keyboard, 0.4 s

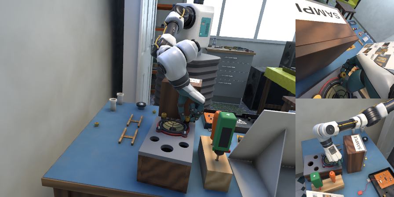R 165 318 651, -7 100 -1, 98 7 20, 15, tips 14 33 123, 24 63 126, 6 62 124, -9 40 60, -22 40 54. Base. Camera 456, 2 36 93, 100 -7 0

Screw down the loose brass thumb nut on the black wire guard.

> a1 e20 x15 thumb 3 20 -9 index -2 -9 -4 middle -1 -12 -5 ring 0 0 -3 little 0 0 -3
